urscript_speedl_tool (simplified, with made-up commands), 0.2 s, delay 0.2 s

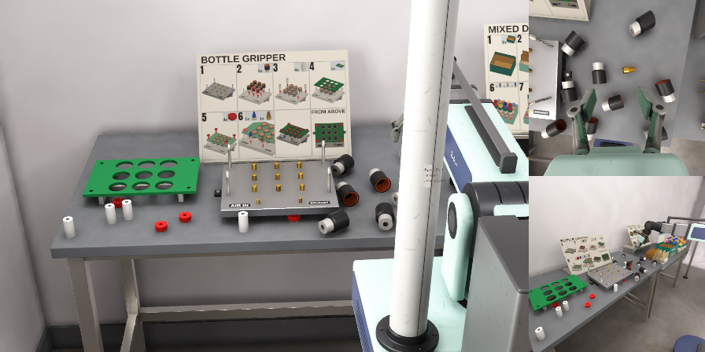R 334 760 1594, -8 90 42, 99 2 16, 68. Camera 923, -1 48 88, 100 3 0

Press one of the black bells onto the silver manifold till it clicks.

speedl(in_tool([-0.027, -0.086, 0.145, 0.03, 0.28, -0.09]), a=5)
rq_move(86)
